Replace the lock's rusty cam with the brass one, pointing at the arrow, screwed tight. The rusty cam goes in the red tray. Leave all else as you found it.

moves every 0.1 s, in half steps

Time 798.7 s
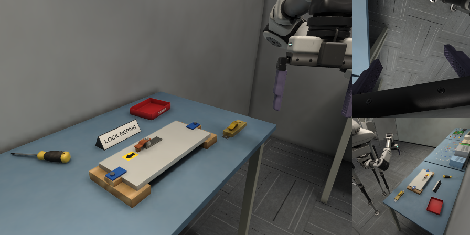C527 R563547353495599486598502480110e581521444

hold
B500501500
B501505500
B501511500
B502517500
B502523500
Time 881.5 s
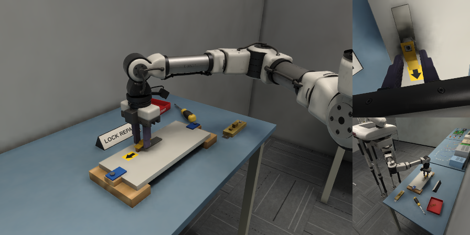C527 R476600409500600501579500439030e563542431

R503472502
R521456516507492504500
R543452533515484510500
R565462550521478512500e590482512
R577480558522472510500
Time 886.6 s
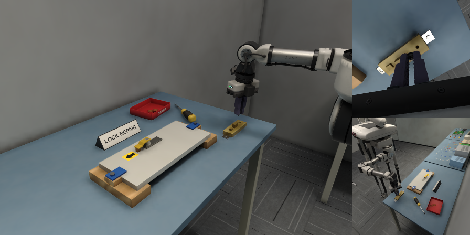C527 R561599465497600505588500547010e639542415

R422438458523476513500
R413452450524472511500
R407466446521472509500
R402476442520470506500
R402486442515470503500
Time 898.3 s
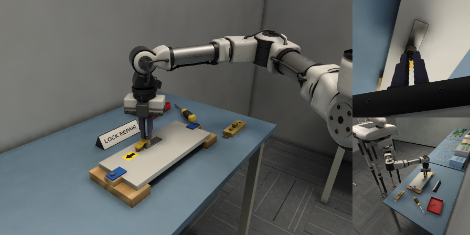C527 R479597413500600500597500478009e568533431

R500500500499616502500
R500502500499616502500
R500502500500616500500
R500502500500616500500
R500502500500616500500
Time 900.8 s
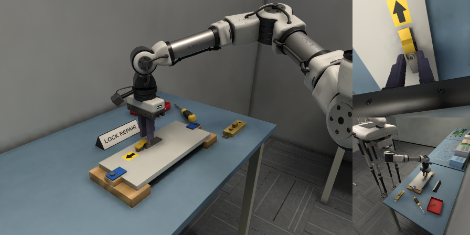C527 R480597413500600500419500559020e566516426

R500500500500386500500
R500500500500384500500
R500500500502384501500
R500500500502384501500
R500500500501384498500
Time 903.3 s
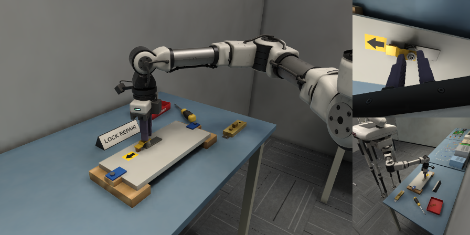C527 R479597413500600500515500599020e568537431

R500500500500426500500
R500500500500458500500
R500500500500484500497
hold
R500500500500500500497
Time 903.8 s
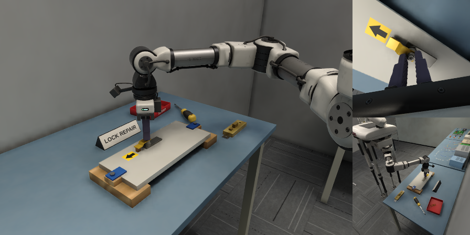C527 R479597413500600500489500599011e568538431

hold
R500500500500500500497
hold
hold
R500500500500528500500
R500500500500558500500
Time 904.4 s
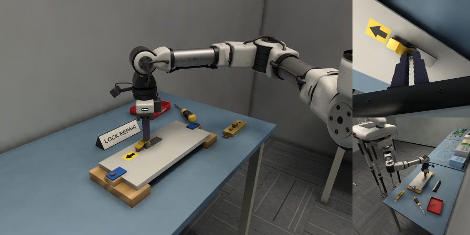C527 R479597413500600500496500600010e568538431

R500500500500586500500
R500500500500604500500
R500500500500614500500e500498500
R500500500500616500500
R500500500500616500500
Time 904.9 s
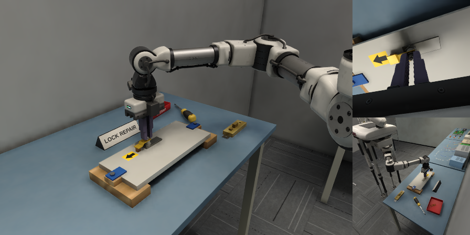C527 R479597413500600500576500565010e568537431

R500500500500616500500
R500500500500616500500
R500502500499616502500
R500502500499616502500
R500502500500616500500
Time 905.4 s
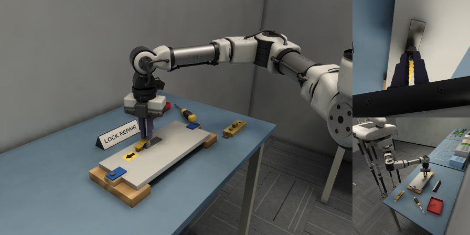C527 R479597413500600500597500477010e568533431

R500502500500616500500
R500502500500616500500
R500502500500616500500
R500502500500616500500
R500502500500616500500
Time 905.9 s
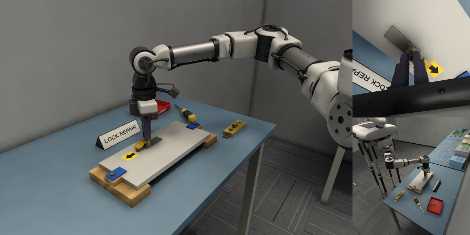C527 R480597413500600500520500402010e567529430

R500502500500616500500e499490497
R500502500500618500500
R500502500500618500500
R500502500500616500500
R500502500500616500500
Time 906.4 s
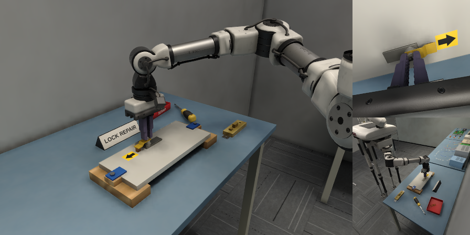C527 R479597413500600500425500434010e567525429

R500502500500616500500
R500502500500616500500
R500502500500616500500e499482494
R500502500500616500500
R500502500500616500500
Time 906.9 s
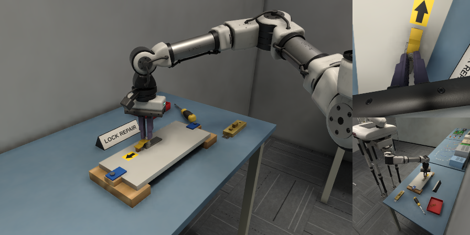C527 R479597413500600500405500531010e567520427

R502502501500614500506
R502502501500598500500
R502502501500574500511
R502502501500542500500
R500498500500510500500
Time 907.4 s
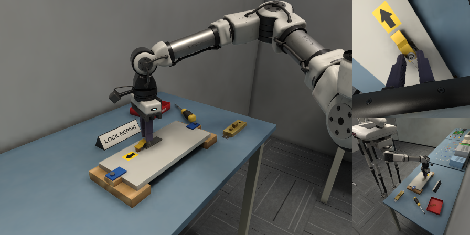C527 R480597413500600500451500587021e566514425

R498498499500476500500
R498500499500446500500
R500500500500416500500
R502500501501396498500
R500500500500386500500
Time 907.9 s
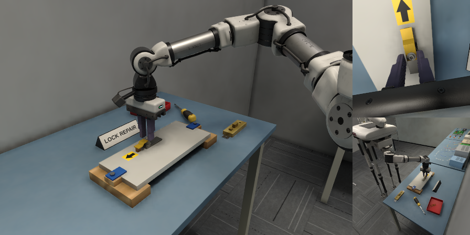C527 R480597413500600500414500550021e566518427

R498500499500384500500
R500500500500384500500
R500500500500384500500
R500500500500382500500
R500500500502382501500
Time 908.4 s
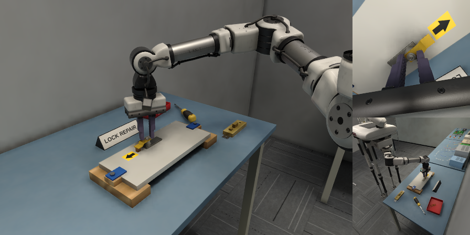C527 R479597413500600499413500451021e567524429

R500500500502384501500
R500500500500384500500
R500500500501384498500
R499500502501384498500
R500500500500384500500
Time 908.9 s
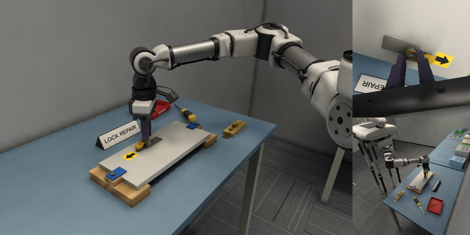C527 R479597413500600500499500400021e567529430

R500500500500384500500
R500500500500384500500
R500500500500384500500
R500500500500384500500
R500500500500384500500
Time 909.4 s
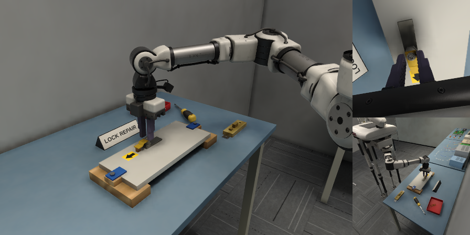C527 R480597413500600500586500448021e568533431

R500502500501384498500
R500502500501384498500
R500500500500384500500
R500498500500384500500
R500500500500384500500
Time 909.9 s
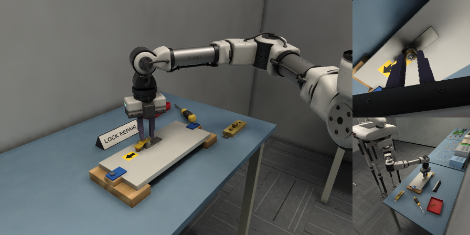C527 R480597413500600500588500548021e568536431

R500500500500384500500
R500500500500384500500
R500500500501386498497
R498500499501402498500
R498500499500426500500
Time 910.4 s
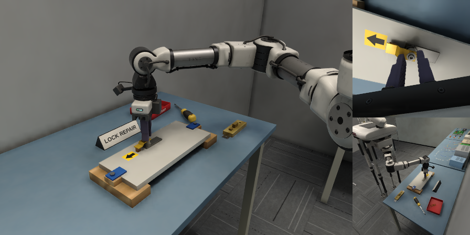C527 R479597413500600500508500600021e567538431

R500500500500458500500
R502500501500484500497
hold
R500500500500502500497
hold
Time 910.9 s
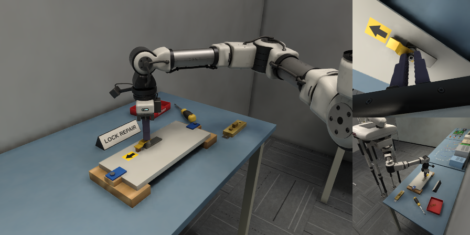C527 R479597413500600500489500599012e568538431

R500500500500500500497
hold
hold
R500500500500526500500
R500500500500556500500
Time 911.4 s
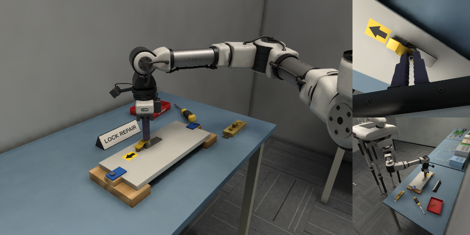C527 R479597413500600500495500600009e568538431

R500500500500586500500
R500500500500604500500e500498500
R500500500500614500500
R500500500499616502500
R500500500499616502500
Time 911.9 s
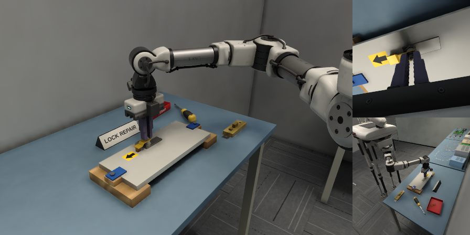C527 R479597413500600500576500565009e568537431

R500500500500616500500
R500500500500618500500
R500500500500618500500
R500502500500616500500
R500502500500616500500
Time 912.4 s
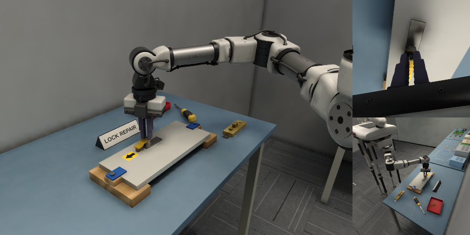C527 R479597413500600500594500467009e568533431

R500502500500616500500
R500500500499616502500e503494499
R500502500499616502500
R500502500500616500500
R500502500500616500500
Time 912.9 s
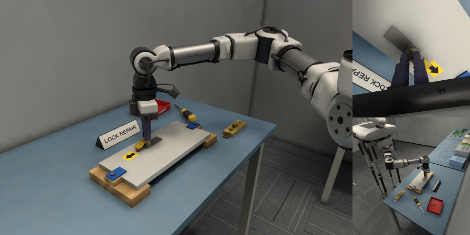C527 R480597413500600500520500402009e568530430

R500502500500616500500
R500502500500616500500
R500502500500616500500
R500502500500618500500
R500502500500618500500
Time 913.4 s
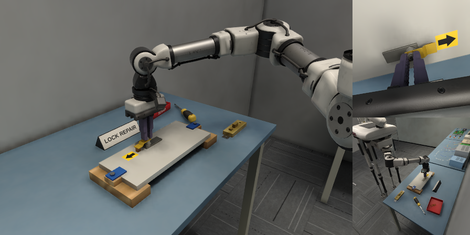C527 R479597413500600500425500434009e567525429

R500502500500616500500e498486496
R500502500500616500500
R500502500500616500500
R500502500500616500500
R500502500500616500500
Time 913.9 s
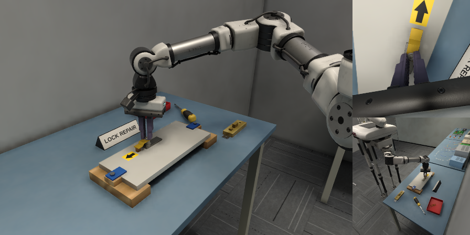C527 R479597413500600500402500521009e567520428

R502502501500614500506
R502502501500596500500
R502502501500574500511
R500498500500542500500
R500498500500512500500
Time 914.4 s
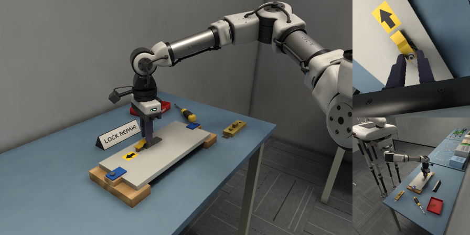C527 R480597413500600500452500588020e566515426

R500500500500476500500
R500500500500444500500
R500500500500416500500
R498500499500396500500
R498500499500386500500
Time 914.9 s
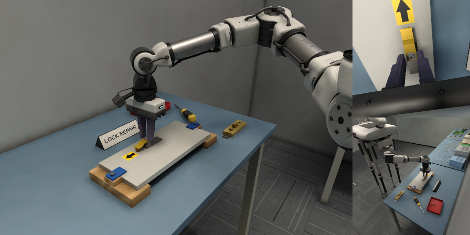C527 R479597413500600500414500550020e567518427

R500500500500384500500e505532511
R500500500500384500500
R500500500501384498500
R500500500501382498500
R500500500500382500500
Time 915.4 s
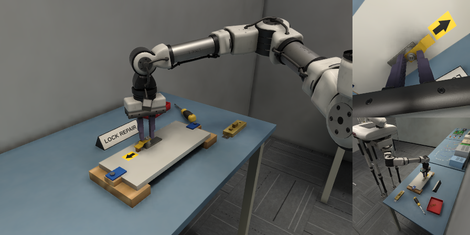C527 R479597413500600500408500460020e567525429

R500500500500384500500
R500500500500384500500
R500500500500384500500
R500500500500384500500
R499500502500384500500
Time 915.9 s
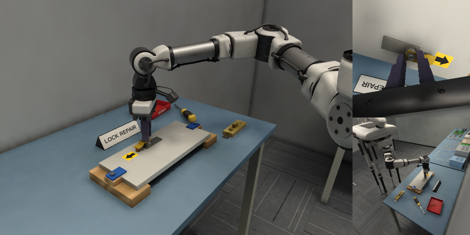C527 R480597413500600500499500400020e568530430

R500502500500384500500
R500502500500384500500
R500500500500384500500
R500498500500384500500
R500500500500384500500
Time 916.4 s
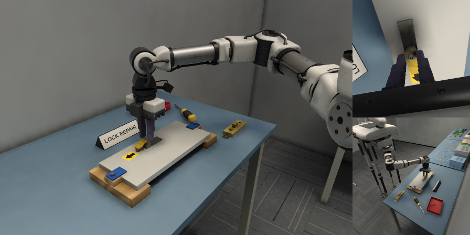C527 R479597413500600499586500449020e568534431

R500500500502384501500
R500500500502384501500
R500500500501384498500
R500500500501384498500
R500500500501384498500
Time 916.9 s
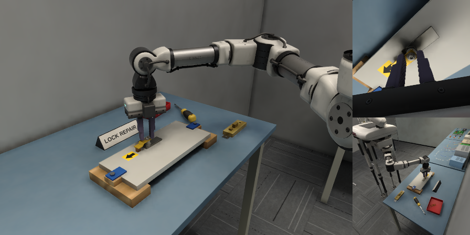C527 R479597413500600500592500539020e568536431

R500500500500384500500
R500500500500384500500
R500500500500386500497
R500500500501402498500
R500500500501426498500
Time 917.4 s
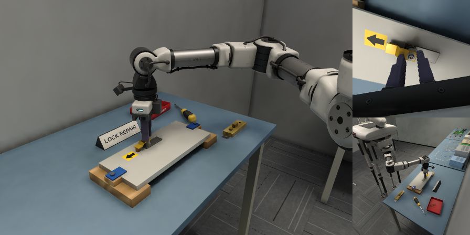C527 R480597413500600500508500600020e568538431

R500500500500458500500
R500500500500484500497
hold
R500500500500502500497
hold
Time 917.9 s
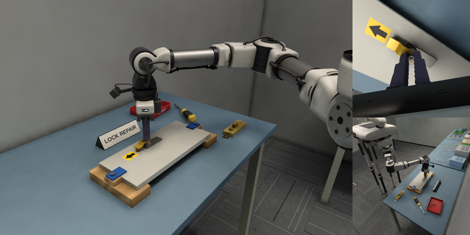C527 R479597413500600500489500599011e568539431

R500500500500500500497
hold
hold
R500500500500532500500
R500500500500566500500
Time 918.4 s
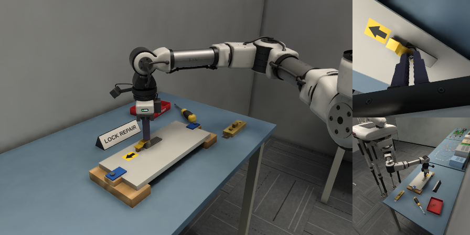C527 R480597413500600500497500600009e568538431

R500500500500592500500
R500500500499606502500
R500500500499614502500e500498500
R500500500500616500500
R500500500500616500500
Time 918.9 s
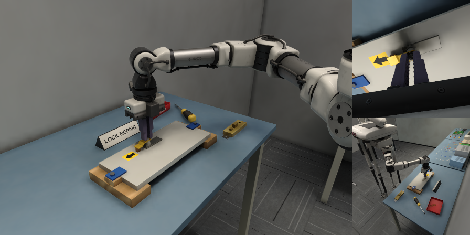C527 R479597413500600500578500562009e568537431

R500500500500616500500
R500500500500618500500
R500500500500618500500
R500500500499616502500
R500500500499616502500
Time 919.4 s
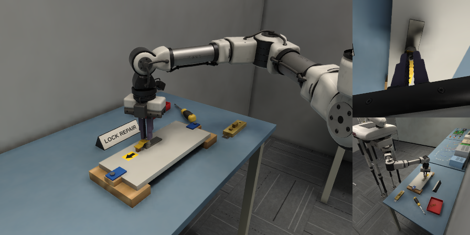C527 R479597413500600500593500463009e568534431

R500500500500616500500
R500500500500614500500e497492498
R500500500500602500500
R500500500500582500500
R500500500500550500500
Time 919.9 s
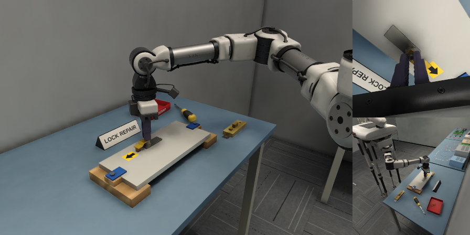C527 R479597413500600500527500404010e567531430

hold
hold
hold
R500500500500500500517
hold
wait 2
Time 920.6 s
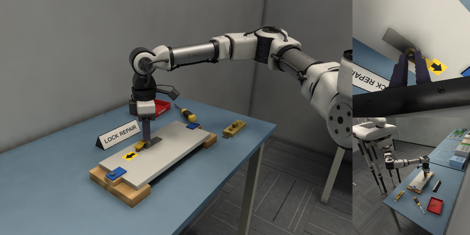C527 R479597413500600500518500402021e567531430

hold
hold
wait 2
R502488501500498500500
R504476505502496501500
R511470519503486502500
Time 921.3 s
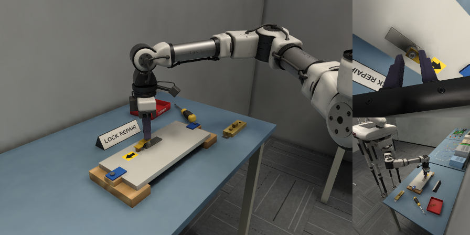C527 R480594414499600500521501402026e568529430

R520472535503474502500
R527484546503466502500
R529494550504464505500
R529498550504464505500
R529500550505464503500
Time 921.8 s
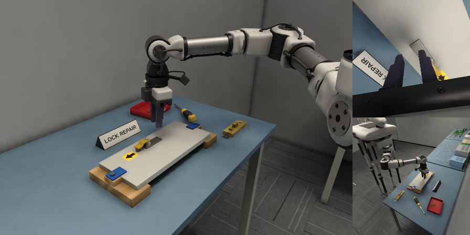C527 R487591426495600503549505413026e578529431

R529500550508462503500
R529500550508462503500
R529500550508462503500
R529500550506464502528
R529500550506464502500
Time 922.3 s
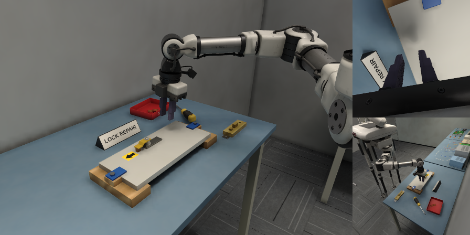C527 R495591439491599507575511435026e589531432

R529500550508462503500
R528500552508462503500
R529500550509464501500
R529500550509464501500
R529500550509462501500
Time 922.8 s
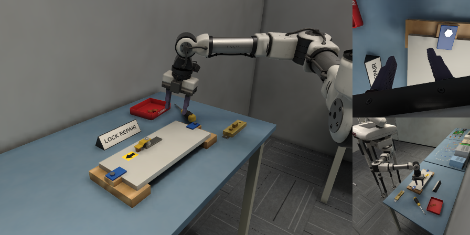C527 R502591451487599510591516461054e598533431

R529498550509462501500
R529498550510464499500
R529500550512464500500
R529500550512464500500
R531500551510464499500
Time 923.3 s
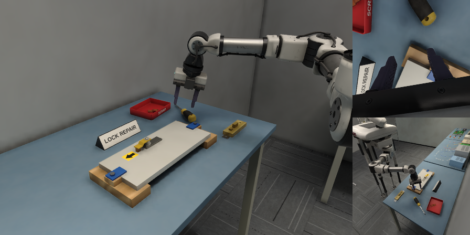C527 R510591465482597514598519498054e606535430

R529502550511464498500
R528506552513464499500
R527514549513464499500
R527532546510468499500
R522548539510472499500
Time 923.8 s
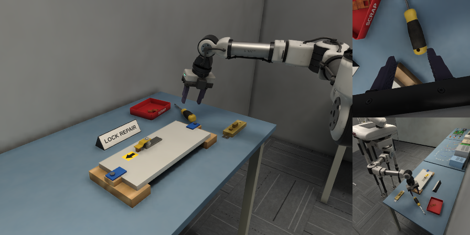C527 R517594477478596517595517527054e611539429

R514546526506482499500
R507534512503492499500
R501518503
R500506500
hold
hold
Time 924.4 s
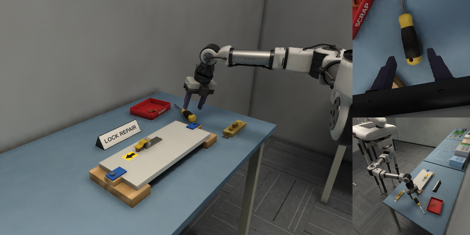C527 R519602480477596518592516535054e613543429

R498508506500500500488
R495518511
R491530513
R487538513
R488538511
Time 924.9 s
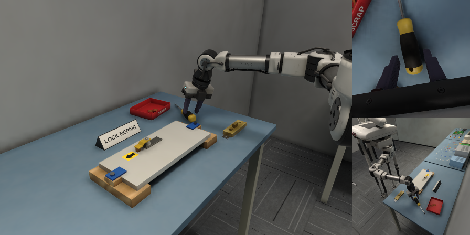C527 R517609483477596518592516536042e610546430

R490532508
R495524504
R496516502
hold
hold
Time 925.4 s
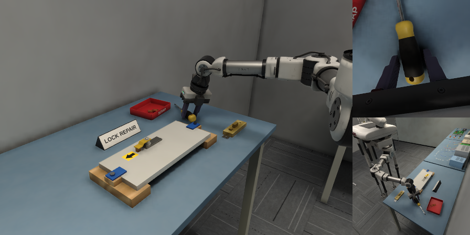C527 R516613484477596518592516535042e608549430

R500500500500500500460
R500500500500500500460
R500500500500500500460
hold
R500500500500500500466
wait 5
R500486500
